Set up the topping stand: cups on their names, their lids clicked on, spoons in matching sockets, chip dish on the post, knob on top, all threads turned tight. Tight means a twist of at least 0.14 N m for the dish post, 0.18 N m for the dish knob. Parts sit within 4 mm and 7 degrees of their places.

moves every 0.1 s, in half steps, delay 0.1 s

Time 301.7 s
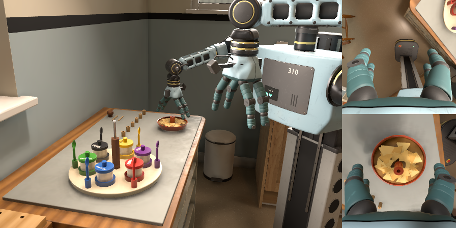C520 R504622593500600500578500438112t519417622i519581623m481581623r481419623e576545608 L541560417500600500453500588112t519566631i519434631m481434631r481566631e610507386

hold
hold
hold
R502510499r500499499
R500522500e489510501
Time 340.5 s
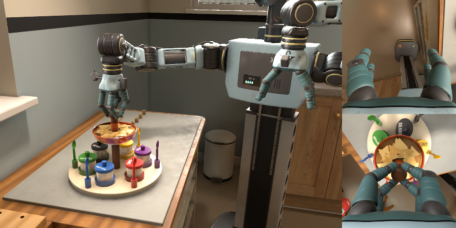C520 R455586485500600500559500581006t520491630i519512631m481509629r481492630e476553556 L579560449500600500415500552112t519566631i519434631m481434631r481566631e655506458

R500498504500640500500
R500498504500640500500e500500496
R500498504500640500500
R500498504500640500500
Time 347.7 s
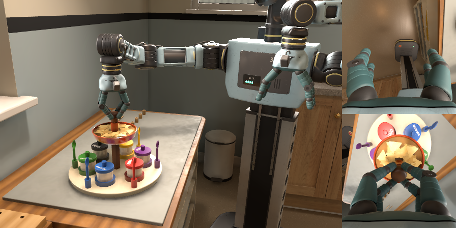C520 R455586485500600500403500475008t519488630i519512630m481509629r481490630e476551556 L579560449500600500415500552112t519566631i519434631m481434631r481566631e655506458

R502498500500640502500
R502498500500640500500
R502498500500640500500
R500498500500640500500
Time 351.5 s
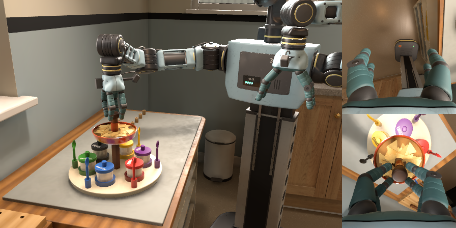C520 R455587485500600500556500417027t518479631i519522631m481522631r481479631e476555555 L579560449500600500415500552112t519566631i519434631m481434631r481566631e655506458

R502498500500362500500
R502498502500360500500
R502498502500360500500
R502498502500362500500
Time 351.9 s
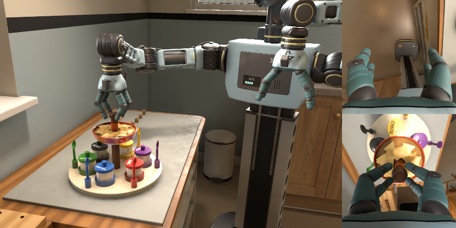C520 R455587485500600500598500480025t518479631i519521631m481521631r481480631e476554555 L579560449500600500415500552112t519566631i519434631m481434631r481566631e655506458

R502498500500362500500
R504498500500362500500
R504498500500360500500
R504498502500360500500
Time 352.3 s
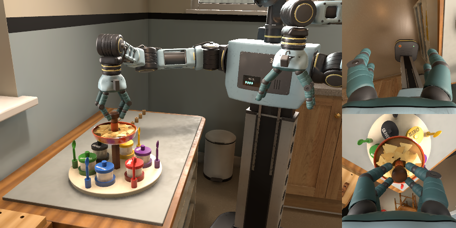C520 R455587485500600500584500555025t518480631i519521631m481521631r481480631e476553555 L579560449500600500415500552112t519566631i519434631m481434631r481566631e655506458

R502498502498362500500
R502498502498362500500
R502498502498362500500
R502498502500360502500
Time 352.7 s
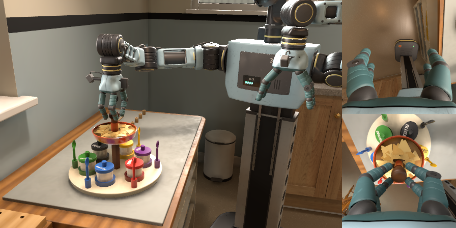C520 R455587485500600500521500598025t518480631i519521631m481521631r481480631e476553556 L579560449500600500415500552112t519566631i519434631m481434631r481566631e655506458

R502498500500360502500
R502500500500362500500
R504498500500362500500
R504498502500362500500
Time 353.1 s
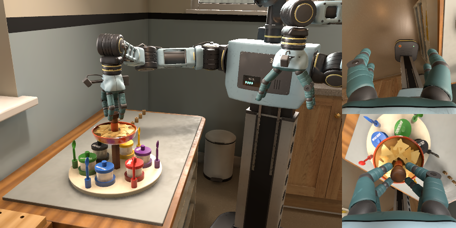C520 R455587485500600500446500584025t518480631i519521631m481521631r481480631e476552556 L579560449500600500415500552112t519566631i519434631m481434631r481566631e655506458

R502498502500360500500
R502498502500360500500
R502498500500362500500
R502498500500362500500
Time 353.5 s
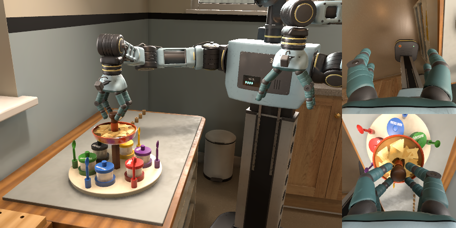C520 R455587485500600500402500521025t518480631i519521631m481521631r481480631e476552556 L579560449500600500415500552112t519566631i519434631m481434631r481566631e655506458

R502498500500362500500
R502498502500360500500
R504498502500360500500
R504500502500368498500
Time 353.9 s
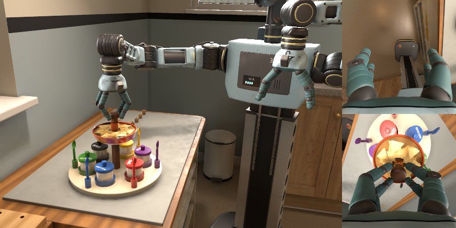C520 R455587485500600500416500446025t518480631i519521631m481521631r481480631e476552556 L579560449500600500415500552112t519566631i519434631m481434631r481566631e655506458

R502500502500406498500
R502500500500446500500
R502498500
hold
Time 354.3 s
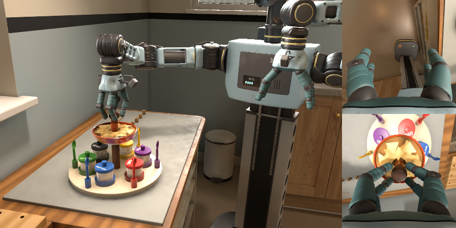C520 R455587485500600500460500408025t518480631i519521631m481521631r481480631e476551556 L579560449500600500415500552112t519566631i519434631m481434631r481566631e655506458

hold
hold
R502498502500500500500t500505500i500495500m500496500r500504500
R502498502500498500500
Rt500505500m500496500r500504500
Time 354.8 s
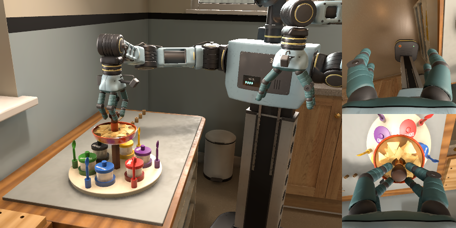C520 R455587485500600500463500407024t518480631i519520631m481520631r481480631e476551556 L579560449500600500415500552112t519566631i519434631m481434631r481566631e655506458

Rt500505500i500495500m500496500r500504500
Rt501500500i500498500m500496500r500504500
Rt500499500i500501500m500496500r500504500
Rm500496500r500504500
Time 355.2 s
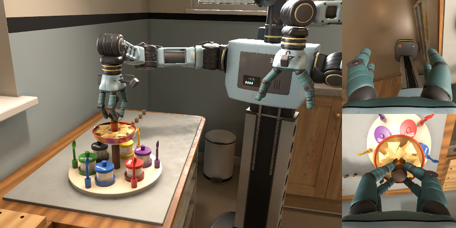C520 R455587485500600500464500407015t519485632i519516631m481515631r481485631e476551556 L579560449500600500415500552112t519566631i519434631m481434631r481566631e655506458

R502500500500506500500m500496500r500504500
R504500502500544500500m500496500r500505500
R504500502500586500500i500499500m500495500r500505500e498496498
R504500500500618500500m500495500r500505500
